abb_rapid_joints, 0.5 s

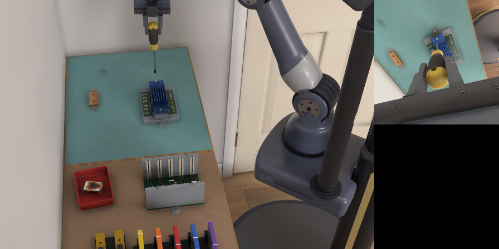R joints -1 42 48 1 90 -121, 619 17 257, 1 1 -100, -84 -54 -1, 31. Torso joints 482. Base. Camera -256 1213 1245, 38 -61 -69, -85 -53 0
MoveAbsJ [-1.5,41.7,47.9,0.5,89.8,-121.3], vmax, fine, tool0;
g_MoveTo 31.3;
Set_torso [481.6];
Set_base [0.0,0.0,0.0];

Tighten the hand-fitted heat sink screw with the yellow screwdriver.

MoveAbsJ [-1.1,42.5,51.6,0.5,85.4,-121.8], vmax, fine, tool0;
g_MoveTo 0.0;
